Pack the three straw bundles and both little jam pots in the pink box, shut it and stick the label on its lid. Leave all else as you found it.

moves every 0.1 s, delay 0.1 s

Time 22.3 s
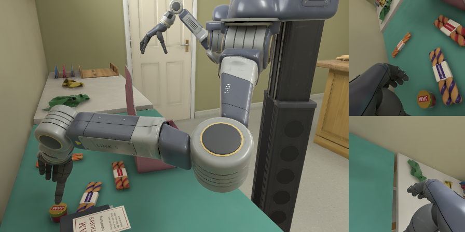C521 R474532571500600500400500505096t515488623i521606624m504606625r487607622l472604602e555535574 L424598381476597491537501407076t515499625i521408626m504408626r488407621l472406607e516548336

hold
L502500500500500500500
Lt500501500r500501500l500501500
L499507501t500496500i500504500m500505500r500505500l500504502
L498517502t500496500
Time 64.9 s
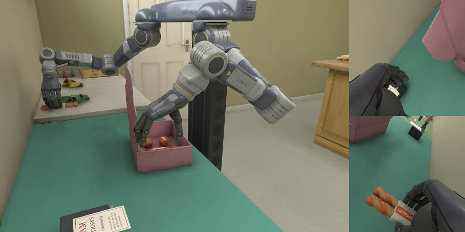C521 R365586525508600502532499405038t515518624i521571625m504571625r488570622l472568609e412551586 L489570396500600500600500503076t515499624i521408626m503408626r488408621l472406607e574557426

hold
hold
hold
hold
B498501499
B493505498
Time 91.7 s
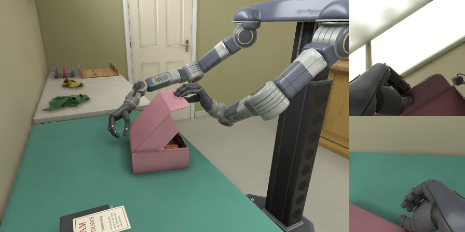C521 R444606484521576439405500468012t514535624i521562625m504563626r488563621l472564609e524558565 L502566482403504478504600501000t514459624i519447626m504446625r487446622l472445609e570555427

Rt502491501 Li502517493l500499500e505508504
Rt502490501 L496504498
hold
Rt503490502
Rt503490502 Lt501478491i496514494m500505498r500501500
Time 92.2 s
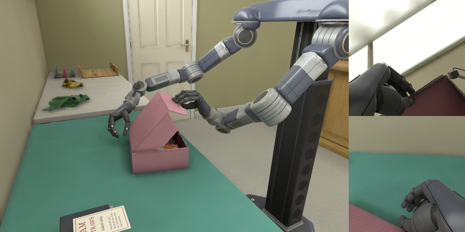C521 R443606484521576439405500468014t514534623i521562625m504563626r488563621l472564609e523558565 L500571482403502477502600501000t517460625i524447626m504446624r488447621l473447608e572560429

Rt503490502 L496505499500501498500t500491497i498505498m500502499
Rt503490501 L496507498500503498500t500501500i501500500m500499500r500499500e505504496
L495510497500502497500t500502500i501498500m500498500r500498500l500498500e508507497
Rt503491501 L494513497501500496500t500502499i501497499m500497500r500497500l500496500e507508500
L492514498501500496500t500501499i501496500m500496500r500496500l500495500e504506503
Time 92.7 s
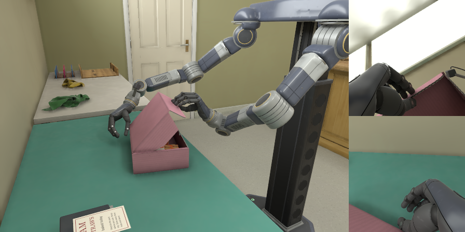C521 R443606484521576439405500468018t515530624i521562625m504563626r488563621l472564609e523558565 L500574481402503480503600501007t517466626i523444626m504443624r488446621l473445608e574562428

Rt503494501 L491513498500500496500t499507498i501485500m500490500r500489500l500491500
L490513498500500496500t499516499i500483499m500480501r500486500l500486501
Rt502496501 L490511497501500496500t498524499i497474497m500475500r500476500l499478502
Rt501497501 L491509497t499521500i497472496m501472498r500481501l498478501
R503500499500501501500t501498501 L493507497t500512500i496477496m501478497r501486500l501486500
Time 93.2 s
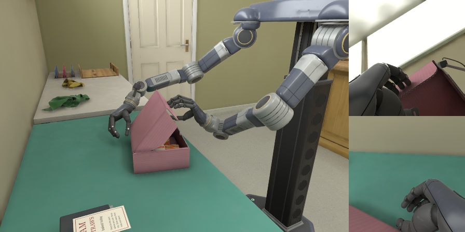C521 R444606484521576439405501468021t516527625i521562625m504563626r488563621l472564609e524558565 L495581481402508481507600501055t515486624i522417625m504416625r487422622l472423611e575564430

R503500499t500499500 L495505498500499498500i499497500m500492499r501490499
Rt500501500 L498504498501499497500t500501500i500507502m499507501l501496499
L505501500502500493500i501509503m499511502
Rt499501500 L512498501502500489500i501509502m500510502r500501500
Rt499501500 L517494501502500486500i501507501m500508501r500504501
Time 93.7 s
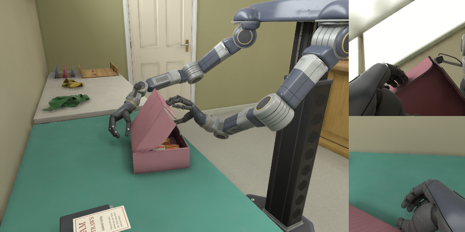C521 R444606483520576439405500469019t517529625i521562625m504563626r488563621l472564609e524559565 L496583481403515480515599503071t515494624i521409625m504408625r488408621l472411609e576564430

L521490502503500484500i500505501m500507501
Rt499501500 L524485503503500483500m500506500
L526480504503500482500i500502501r500501500e506496484
Rt499501499 L524478504504500482500m500502500e503495488
L520476503504499482500i500499500m500498500
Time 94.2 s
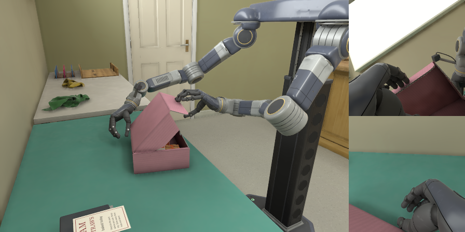C521 R444607483520577439405500469017t515530625i521562625m504563626r488563621l472564609e524559565 L508576483413545482544589509064t515494624i521415626m504415625r488412622l472410609e581563420

L514474501503499482500i500498499
L508473500503500482500
L500472499503500483500m500499500
L493472499503500483500i500499500e484489507
L488476498504500482500e481485508
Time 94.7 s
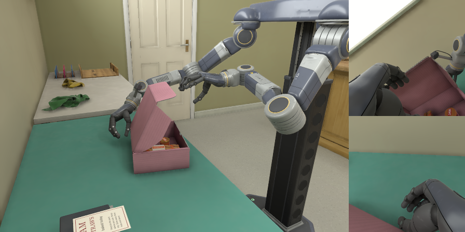C521 R444607483520577439405500469016t515531624i521562625m504563626r488563621l472564609e524559565 L513563484434573486572568514066t515494624i521413625m504413625r488412622l472410609e580562419

L483479496504500482500e481483508
L478484495503500482500
L475489495503500482500
L474493495504500482500
L473495494504500483500e483476505
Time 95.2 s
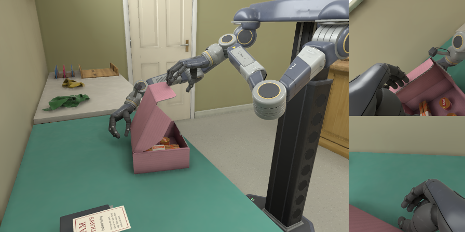C521 R444607483520577439405500469017t515531624i521562625m504563626r488563621l472564609e524559565 L502555482463593492591537518066t515494624i521413625m504413625r488412622l472410609e569552424

L475497494504500483500e484474504
L477498495504500483500
L483498496503500484500
L489496497503500486500
L495497498502500492500
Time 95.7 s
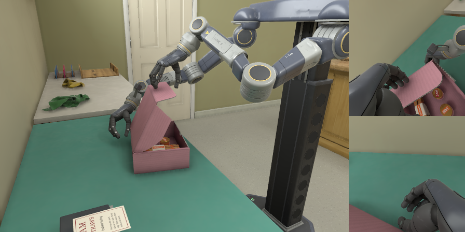C521 R444607483520577439405500469017t515531624i521562625m504563626r488563621l472564609e524559565 L490554480496600498598504520066t515494624i521413625m504413625r488412622l472410609e560540428

L500498499
hold
hold
L493492498
L485486496
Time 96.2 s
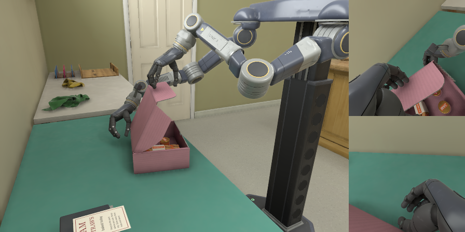C521 R444607483520577439405500469017t515531624i521562625m504563626r488563621l472564609e524559566 L489553479500600500598500520066t515494624i521413625m504413625r488412622l472410609e559538430

L480493496
L480505496
L490513497
L501516499
L509517500
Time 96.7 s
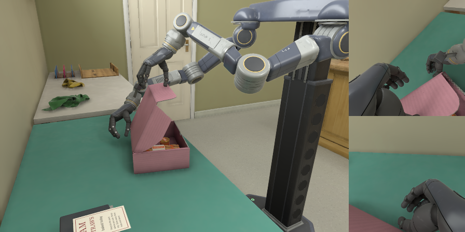C521 R444607483520576439405500469017t515531624i521562625m504563626r488563621l472564609e524559566 L480554478500600500598500520067t515494624i521413625m504413625r488412622l472410609e557535433

L512515501e506511493
L514515501
L514515502
L514515502500501501500
L514516502500501502500
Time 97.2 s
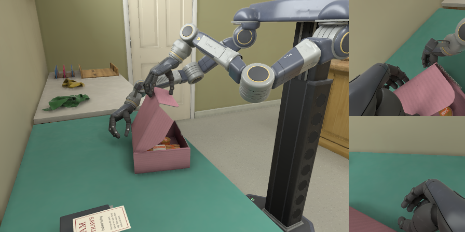C521 R444607483520577439405500469017t515531624i521562625m504563626r488563621l472564609e524559566 L486562479499600500598501520066t515493624i521412625m504413625r488412622l472410609e560541430

L514519502499500502500
L513522501499500501500i500501500m500500501
L510521501500500499500
Lt500503500m500501502r499501500
Li500503501
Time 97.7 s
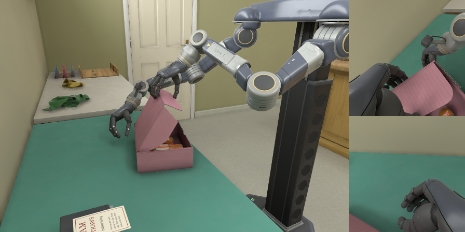C521 R445607483520577439405500469017t515531624i521562625m504563626r488563621l472564609e524559565 L490564480490599499598510519065t515491624i521410625m504411624r488410621l472410609e564547427

Lt500505501i500504501m500502503r500502500
R499498500t500495500i500505500m500505499r500505500l500505500 L504517499t500497501i500503501m500501503r500501500l500503500
R490488504t500487500i500513500m500513499r500513500l500514500 L500510499t500496500i500502501m500501502l500510500
R482477509500501499500t500486500i500514500m500514500r500514500 L495501498501500493500t500499499l500504500
R483465515499505499500l501509500 L492493498t500498499i500501500m500500501l500504500
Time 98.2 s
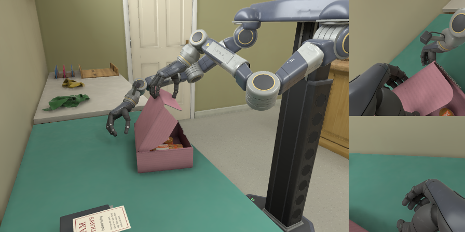C521 R441603485520576439405500469034t515523624i521571625m504572625r488572621l472574610e523558565 L490564480491600498598509519063t515490625i521411625m504412624r487411621l472418609e564547428

R489457519497509498500 L490485498501501495500i500499500l500502500e490482504
R499453521496513498500 L491478499t500495500
R507452520495515498500e508488533 L492475498500500498500t500495500
R513454518495516498500 L493475498500500498500t500495500i500499500
R516457516494516497500 L494474498501500498500t500495500i500502500m500502500r500501500l500494500
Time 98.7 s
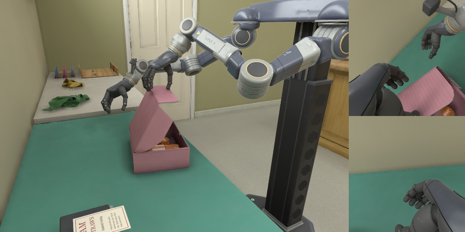C521 R438579495508572431400502491047t514516624i521577625m504578625r488578621l473580610e523551578 L484554479499600499598501518061t515487624i521410626m504411625r487412621l472420609e559538430

R520460513494516498500 L499470495503498501500t501486498i500508500m500505499r500502500l500495500
R523462511494516499500 L506468491505496504500t500499500i500502500m500503500r500504500l500502500
R528464509493516499500 L514473486507494507500i500508500m500505500r500505500l500504500
R532467508493516499500e516508510 L519481482510492509500i500504500m500505501r500505500l500504500
R536472506494516500500e515511506 L521489480511492510500m500505500r500505500
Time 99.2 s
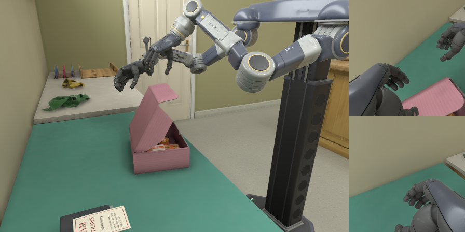C521 R449558502486563424402505522047t515516624i521577625m504578625r488578621l473580610e532551590 L486539475492599508597506525050t515482624i521418626m504417625r487416621l472419610e558533428

R537477505494516501500e515516500 L521493480511492511500i500504500m500505500r500505500e518521477
R537484506494516502500e516520496 L521496480511491511500t501492499i500505499m500502499
R537490508495516502500e517522493 L523498479511491510500t500501500i500503500m500502500
R538497510495516503500e522526491 L523501477511491510500
R538504511495515504500e530529489 L523504476510492510500
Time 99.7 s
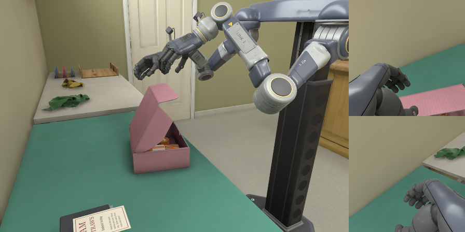C521 R468548508460554426414505551047t515516624i521577625m504578625r488578621l473580610e542560591 L497536464468591525588518544043t515481624i521423625m504422625r487422621l472420610e569546417

R536512511495513504500e542532488 L521506478510493508500
R533518511496510505500e554532488 L518508481509493507500
R529521510496506505500e558522495 L516509482508494506500
R523522507496502505500e548502513 L513510484508494505500
R518525505497500505500e534484529 L510510486508494505500
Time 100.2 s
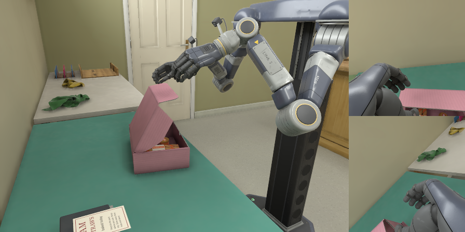C521 R485555514441542431425503566047t515516624i521577625m504578625r488578621l473580610e567576587 L506540453451580535578522559046t515484624i521423626m504423625r487422621l472420610e586563413

R516528504498499504500e517470538 L509511487507495505500
R509528498498498503500e498472531 L509514484509494505500
R502526492498497503500e487483516 L509519480512492506500
R499517492e489493506 L507523477513491507500
Re495498501 L505524477514491507500
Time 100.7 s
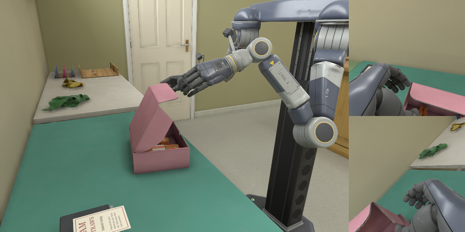C521 R489569513440535428423500564047t515516624i521577625m504578625r488578621l473580610e574565601 L510548444438566542567517572046t515484624i521423626m504423625r487422621l472420610e605577420

L503525479514492507500
R502499500 L501527480514493507500
L498529481514493508500
L494530482513493508500
L488527489510494507500
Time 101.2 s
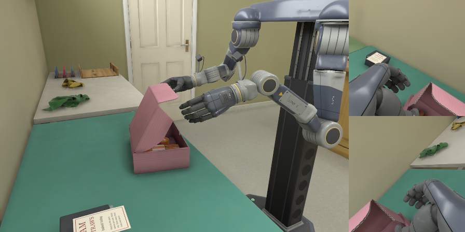C521 R489569513440535428423500564047t515516624i521577625m504578625r488578621l473580610e573564602 L510562433423544547554505584046t515484624i521423626m504423625r487422621l472420610e625587442

R501500500 L484522497507496505500
L489513501504498503500
hold
hold
hold
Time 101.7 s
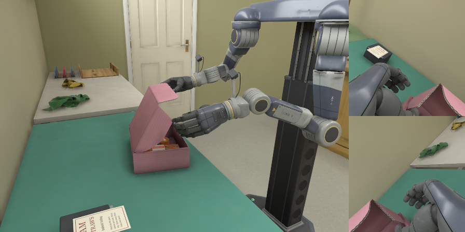C521 R489570513440535428423500564047t515516624i521577625m504578625r488578621l473580610e573564602 L504570431418534547550500587046t515484624i521423626m504423625r487422621l472420610e628588447

R493502495499499501500t500504500i500497500m500497500r500497500l500498500e488500498 L493503503500498500500t500497500i500504500m500503500r500503500l500502500
R484505489499498500500t500506500i500496500m500495500r500495500l500497500e480503494 L485507506500497500500t500496500i500506500m500505500r500505500l500504500
R482507487500498500500i500496500m500495500r500495500l500497500e483507490 L483507507t500496500i500506500m500505500r500505500
R485506487t500504500i500496500m500495500r500495500l500497500e487508488 L486506507500499500500t500496500i500506500m500505500r500505500l500504500
R489505488t500503500i500496500m500495500r500495500l500497500e489508488 L488505507t500496500i500506500m500505500r500505500l500504500
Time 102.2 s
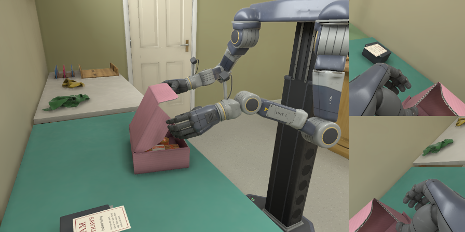C521 R482572508442534426421500562037t515522624i521573625m504573625r488573621l473577610e567566599 L498572434417534544547500588037t515480624i521429626m504428625r487427621l472424610e625588443

R491505488500500500500t500503500i500496500m500495500r500495500l500497500e491509487 L489504507t500496500i500506500m500505500r500505500l500504500
R492505488t500499500i500496500m500495500r500495500l500496500 L489504506t500496500i500506500m500505500r500505500l500505500
R492505489t500498500i500496500m500495500r500495500l500496500 L489504506t500496500i500506500m500505500r500505500l500505500
R495503493i500496500m500495500r500495500l500496500 L494503504t500496500i500506500m500505500r500505500l500506500
Ri500496500m500495500r500495500l500495500 Lt500496500i500506500m500505500r500505500l500506500
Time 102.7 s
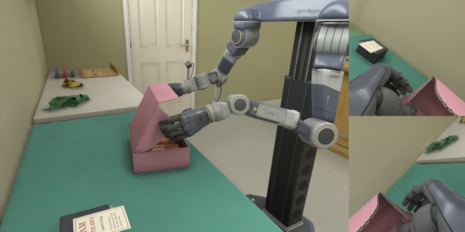C521 R477575502442534426421500562029t515522624i521567625m504564625r488565621l473571610e562570592 L491575437417534544547500588022t515474624i521439626m504436625r487435621l472432610e620587439

Ri500496500m500495500r500495500l500495500 Lt500496500i500507500m500505500r500505500l501506500
Ri500496500m500495500r500495500l500494500 Lt500496500m500505500r500505500l501506500
Ri500496500m500495500r500495500l500494500 Lt500498500i500501499m500505500r500505500l500506500
Ri500496500m500495500r500495500l500494500 Lt500501500m500505500r500505500l500506500
Ri500496500m500495500r500495500l500494500 Lm500505500r500505500l500506500
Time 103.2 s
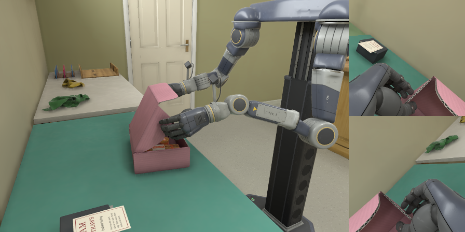C521 R477575502442534426421500562022t515522624i521560625m504557626r488557622l472562610e562571591 L491575437417534544547500588012t515471625i521443626m504444626r487443622l472441610e619586439

Ri500495500m500500499r500495500l500494500 Lt500498499i500503499m500500499r500506500l500506500
Ri500495500m500501499l500494500 Lt500490498i500506499m500501499r500505500
R502499498t500503500i500498500m500499499r500497500l500495500 L501499502t501484496i500509497m500502498
R503499490t501507499i500498499m500497500 L499499509t501483495i499511496m500504498
R503499483t501509499i500497499 L496499516t501486496i499512495m500506497r501503499
